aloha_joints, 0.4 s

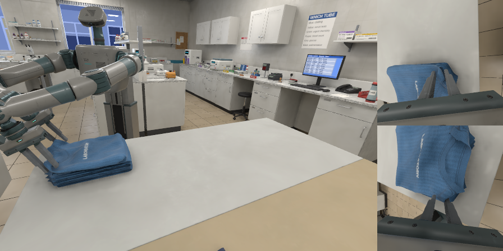R joints 75 24 -90 95 -78 68 -151, 527 31 97, -30 42 -86, 50 -70 -51, 28. L joints 83 7 -100 45 -93 99 74, 725 162 97, -22 30 -93, 54 -75 -37, 28. Torso joints 750. Base. Camera 1234 805 555, -91 -15 -38, -18 98 4
[1.457, 0.129, -1.743, 0.792, -1.629, 1.721, 1.292, 0.22, 1.305, 0.417, -1.567, 1.651, -1.362, 1.191, -2.632, 0.22, 0.750, 0.000, 0.000, 0.000]

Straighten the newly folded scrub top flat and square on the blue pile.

[1.459, 0.144, -1.711, 0.819, -1.624, 1.658, 1.304, 0.22, 1.333, 0.431, -1.582, 1.645, -1.386, 1.219, -2.634, 0.22, 0.749, 0.000, 0.000, 0.000]
